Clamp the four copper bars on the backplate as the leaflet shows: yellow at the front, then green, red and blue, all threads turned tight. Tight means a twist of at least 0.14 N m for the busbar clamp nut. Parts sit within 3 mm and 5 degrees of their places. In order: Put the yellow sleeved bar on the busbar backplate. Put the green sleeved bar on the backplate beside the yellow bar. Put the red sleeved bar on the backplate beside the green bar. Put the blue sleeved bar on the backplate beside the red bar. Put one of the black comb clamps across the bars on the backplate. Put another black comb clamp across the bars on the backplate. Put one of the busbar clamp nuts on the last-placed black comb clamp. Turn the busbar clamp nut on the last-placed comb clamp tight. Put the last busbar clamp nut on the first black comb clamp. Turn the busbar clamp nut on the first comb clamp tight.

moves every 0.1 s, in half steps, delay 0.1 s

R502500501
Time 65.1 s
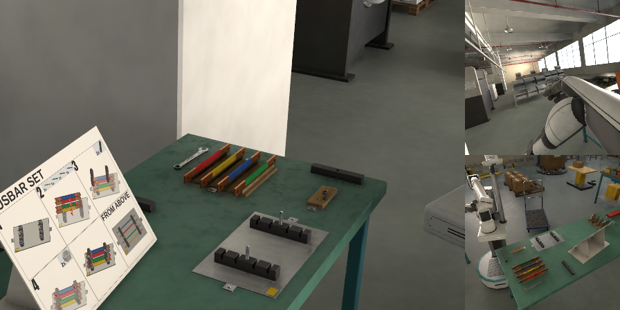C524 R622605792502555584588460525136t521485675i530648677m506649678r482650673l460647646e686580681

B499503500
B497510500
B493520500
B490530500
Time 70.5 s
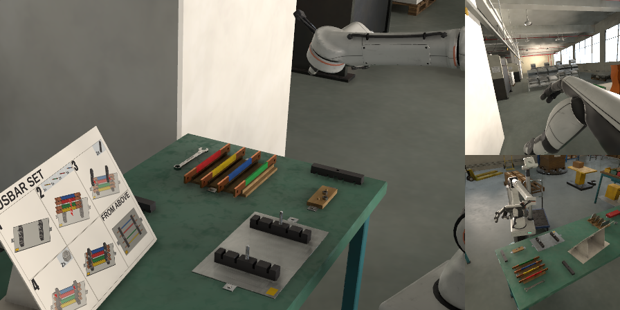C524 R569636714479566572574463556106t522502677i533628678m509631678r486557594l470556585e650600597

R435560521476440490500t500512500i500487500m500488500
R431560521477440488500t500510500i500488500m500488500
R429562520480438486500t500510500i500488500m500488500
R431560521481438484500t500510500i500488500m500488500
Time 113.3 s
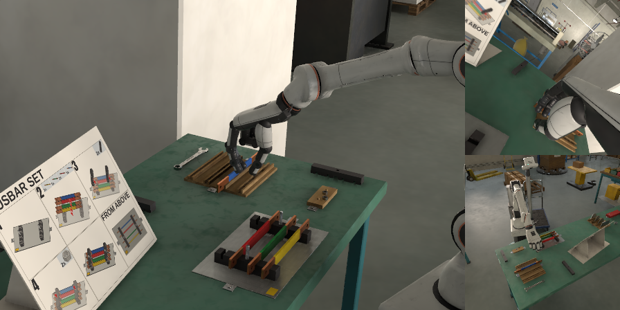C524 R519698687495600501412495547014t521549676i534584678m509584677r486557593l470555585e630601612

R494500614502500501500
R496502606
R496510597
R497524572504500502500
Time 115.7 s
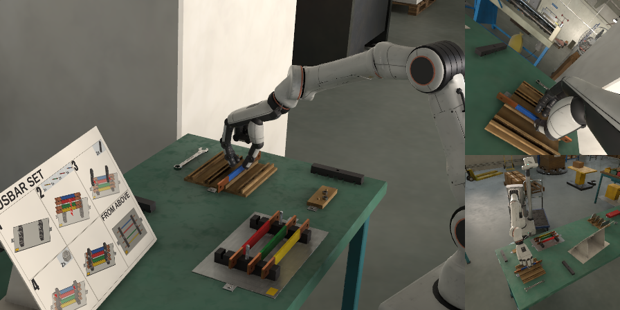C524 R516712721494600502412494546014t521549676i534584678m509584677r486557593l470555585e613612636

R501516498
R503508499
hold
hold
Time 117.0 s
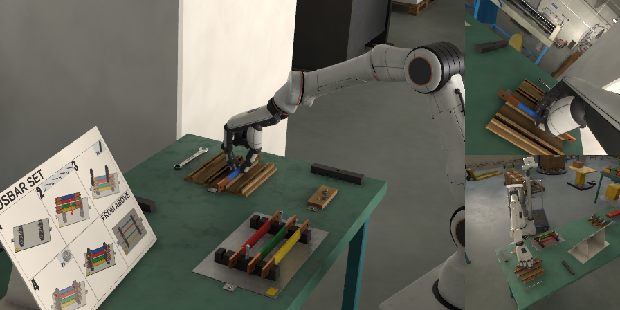C524 R515715721494600502412494546003t521554677i534578679m509579678r486557593l470555585e613612636

Rt501514495i498491497m500494497r500500496l501500496
Rt502518493i498490496m499491496
Rr500500496l501501496
Ri497489496m499491496r499500496l501501496
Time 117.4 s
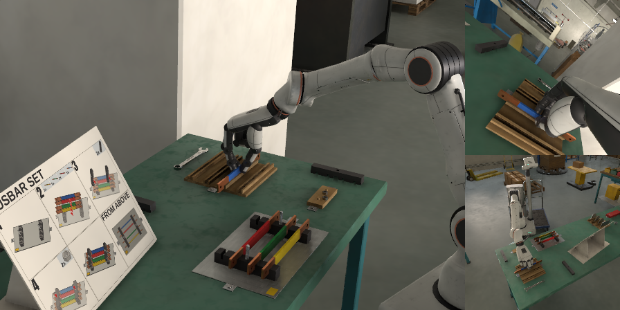C524 R515715721494600502412494546000t521556676i534577679m509579678r486557590l470555581e613612636

Rt502515495r499500496
Rr500501496l500501497
Rr500501496l500501497
R503496499
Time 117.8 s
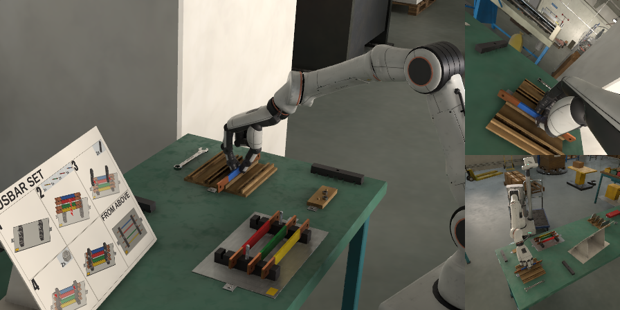C524 R515715721494600502412494546000t521557676i533577679m509579678r486558584l470557576e613612636

R504484500r500501496l500501497
R504470500
R503452499
R501444498r499502499l500501499
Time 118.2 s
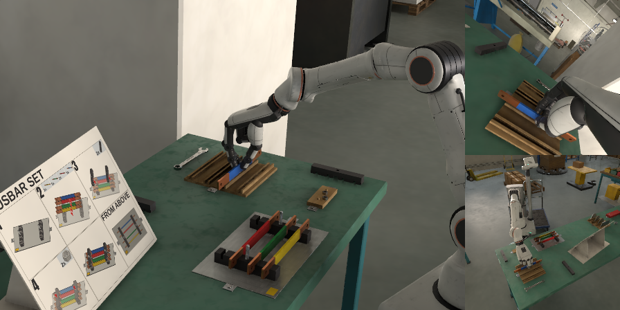C524 R516711721494600502412494546000t521556676i533577678m508577677r486558581l469558573e614612636

R503440499
R503440499
R503454499i498490496r500502499
R500468500
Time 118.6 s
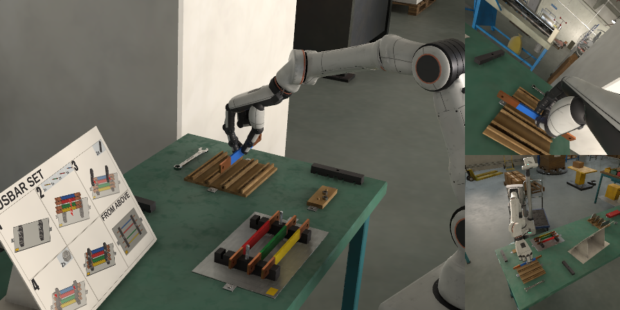C524 R516699721494600502412494546000t521556676i533576678m508578677r486560580l469559573e616610633

R500482500
hold
R503496499
hold
R502496496
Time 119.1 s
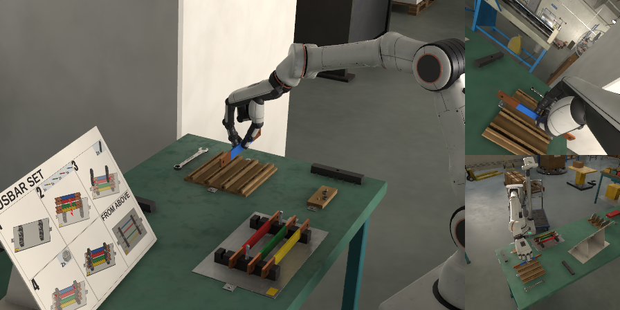C524 R516697721494600502412494546000t521556676i533576678m509578677r486561579l469559572e616610632

R501496480
R503496459500502500500
R502496434502502501500
R501496415
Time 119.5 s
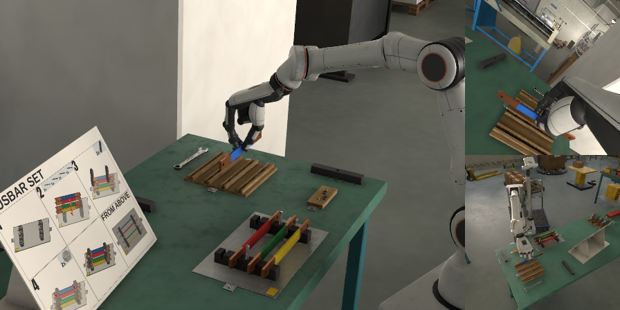C524 R516697715494600502412494547000t521556676i533576678m508578677r486561579l469559572e618608630

R501496402
R500498394500500500500
R500498390500502500500
R501498388
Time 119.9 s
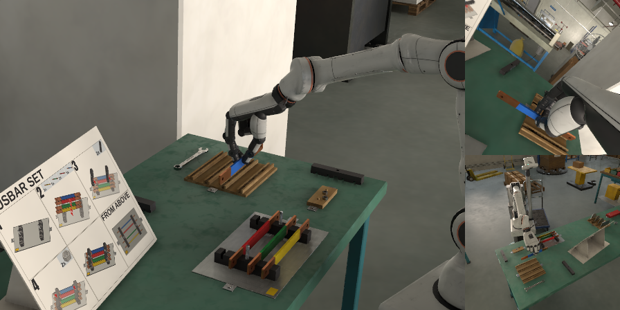C524 R516697693493600504412492548000t521556676i533576678m509578677r486561579l469559572e625603617

R501496388499500502500
R501496393
R502496391500500500500
R501498388
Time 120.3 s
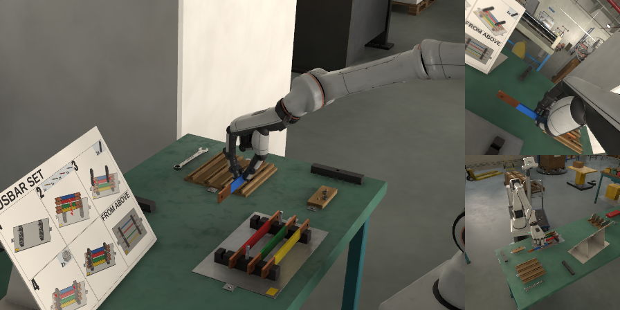C524 R516697669492600505413491549000t521556676i533576678m509578677r486561579l469559572e635600606

R501498388
R500498390497502501500
R501502397
R501510406
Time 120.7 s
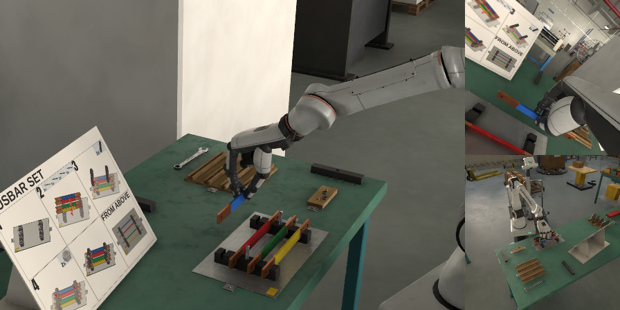C524 R516697642491599506414489550000t521556676i533576678m509578677r486561579l469559572e646599600

R500526430498500499500
R499540459t501516494
R501542480
R502534492
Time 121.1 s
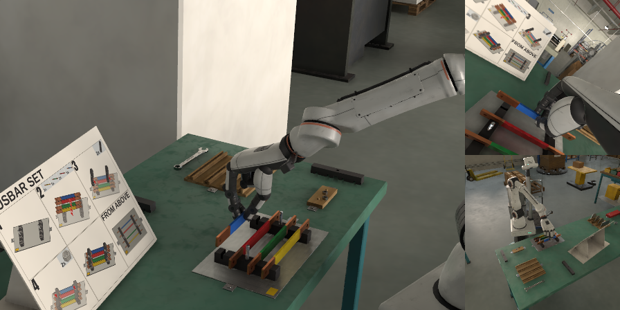C524 R516705632492599507414490550000t521556676i533576678m509578677r486561579l469559572e645599601

R503518499
hold
hold
hold
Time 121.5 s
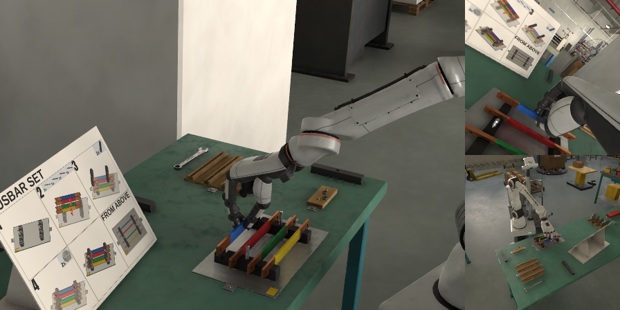C524 R516707631492599506414490550000t521556676i533576678m509578677r486561579l469559572e644599601

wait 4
R501496503
hold
hold
hold
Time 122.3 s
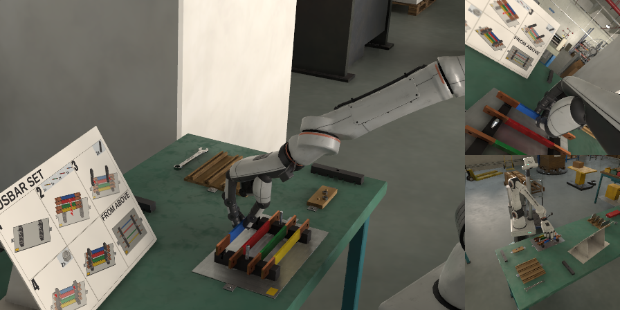C524 R516707632492600506414490550000t521556676i533576678m509578677r486561579l469559572e643599601

R503504499
R504510497499502502500
R504514497
R503514499
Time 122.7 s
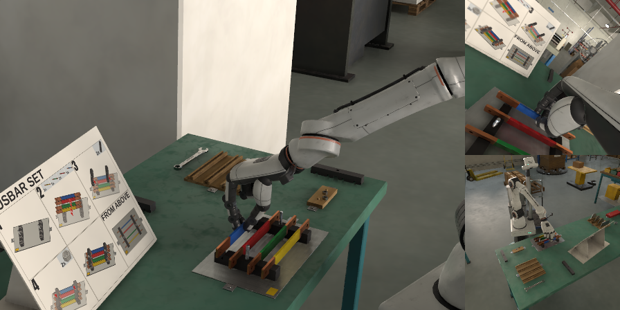C524 R516709631491599506414490551000t521556676i533576678m509578677r486561579l469559572e643599601

R503514499
R503514499
R502508501
hold
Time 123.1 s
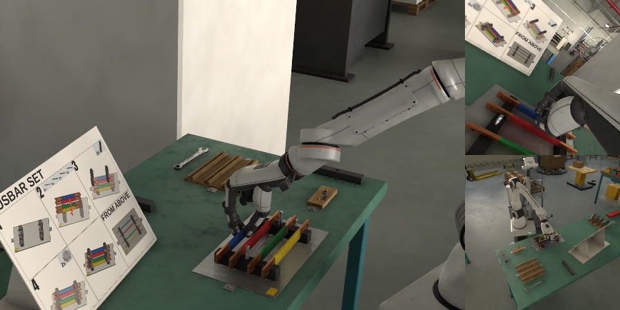C524 R516713631491599506414490551000t521556676i533576678m509578677r486561579l469559572e641599601

hold
R502500501t501512496i499493497m500495497
Rt500504499i500498499m500498499
Rt500499500i500501500m500501500
Rt500499500i499501500m500501500
Rt500498500i499502500m500502500
Rt500498500i500502500m500502500
Rt500496500i500504500m500504500
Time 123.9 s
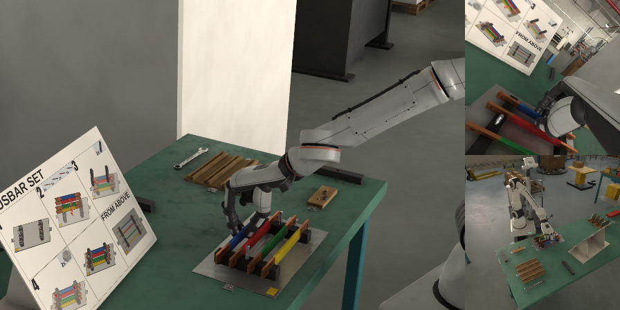C524 R516713631491599506414490551005t520553676i533579678m509580677r486561579l469559572e641599601

Ri500504500m500503500r500499501l500499501
Ri500505500r500498503l501498503
Ri500503500r500499502l500499502
Rt501499500r500499502l501500502
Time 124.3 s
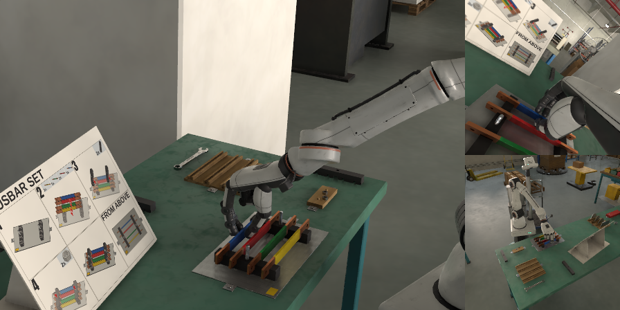C524 R516713631491599506414490551011t520551676i533584678m509583677r486560582l469558575e641599601

Rr500500501
R502496501t501498500r500500501
R502486501t501498501
R502472501t500498501
R502456501t500500501r500500501l500499501
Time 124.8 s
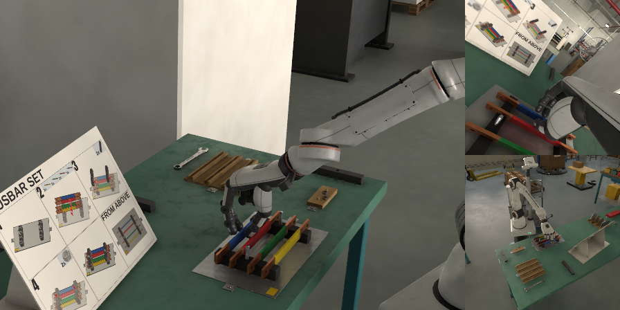C524 R516712631491599506414490551013t521550676i533584678m509583677r486559583l469558575e641599601

R504448502r500498504l500499502
R503444499m500501501r500498507l500500504
R503448499r500499507l500500504
R502460501t500499500r500500506l500500504
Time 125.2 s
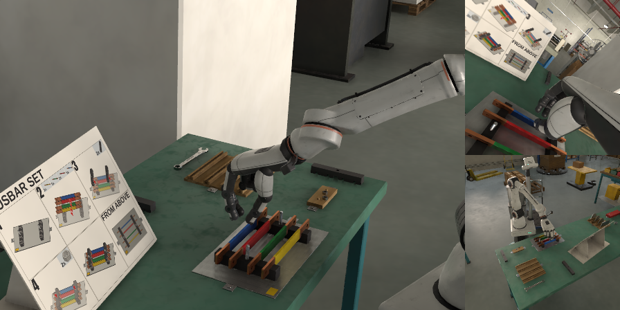C524 R516700631491599506414489551013t521550677i533584678m509584678r486557589l469557579e648599600

R502474501
R502488501l501500502
Rl501500502
Rr500499501l501499502
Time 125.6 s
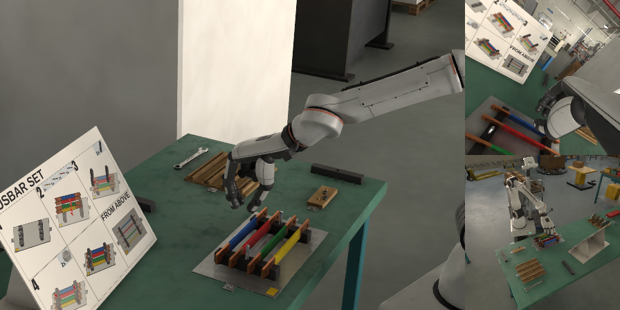C524 R516695631491599505414490551014t521549677i533584678m509584678r486558593l469557582e649600600

hold
hold
R502498501t500493501i501509502m500496496
Rt499474504i498530505m498481479
Rt500454502i497549502m499475452
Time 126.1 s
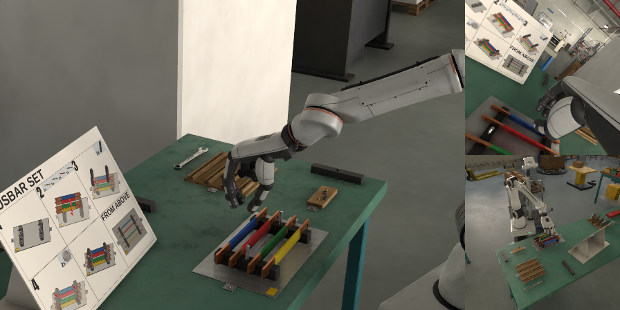C524 R516695631491599505414490551019t521545677i534590680m509581675r486557594l470556584e649599600

Rt501450499i492549497m501486441l500499501
Rt501461495i493534494m502499453
Ri491516495m501503476
Ri495505498m500500492
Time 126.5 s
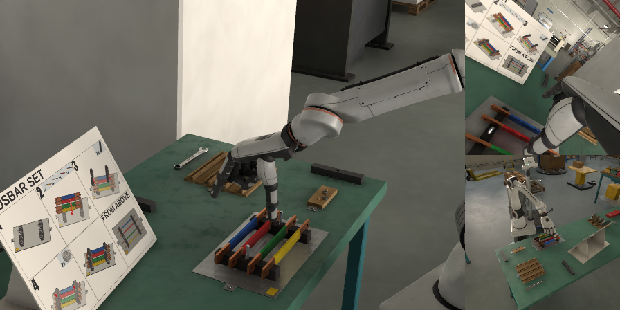C524 R516695631491599505414490551096t522487676i524647677m509563608r486557594l470555585e649599600

hold
hold
R511500514497506501500t500506501i500497501
R522500531495514502500t500512501i500492501
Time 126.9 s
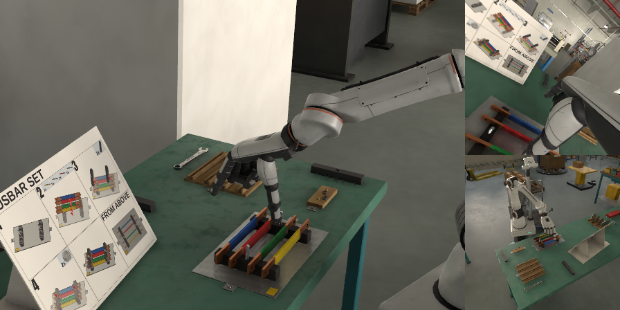C524 R516695631491599505415490551099t522485675i522648676m509562606r486557594l470555585e649599600

R538500549494522504500t500515501i500488502
R547500562493528505500t499512500i499489500
R559504577490534506500t499512500i499488500
R567504588489540508500t500512500i500489500
